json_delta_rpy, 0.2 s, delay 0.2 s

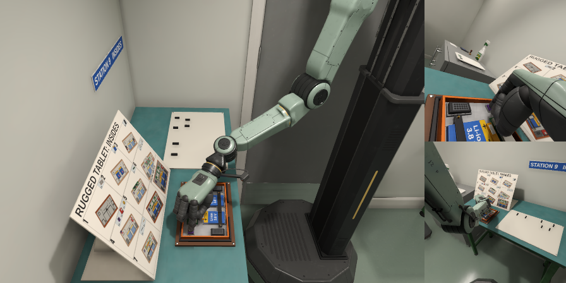R 557 362 24, 23 43 -87, 58 66 48, 0, tips 28 52 97, 23 57 149, 8 52 90, -14 48 80. Camera 526 906 761, -4 -79 -61, -100 3 3

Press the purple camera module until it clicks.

{"arm": {"position": {"x": 0.1, "y": -0.3, "z": 14.9}}}
